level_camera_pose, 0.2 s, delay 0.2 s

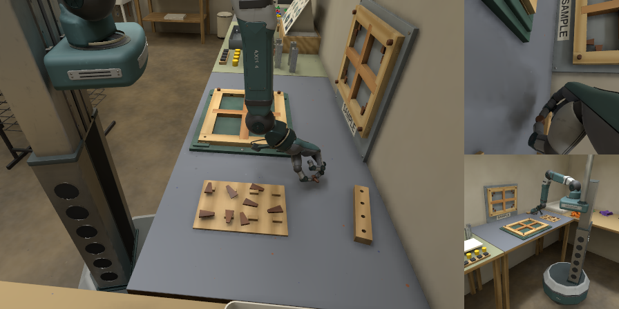R 239 538 573, 34 73 -59, 87 0 50, 3, tips 18 33 107, 18 58 108, 6 44 63. Base. Camera 1366, 1 62 79, 100 -1 0
R560635393534573441587500550003t500500500i500500500m500500500 B500500500

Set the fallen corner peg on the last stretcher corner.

R560630393532574441586503551000t500504498i501494497
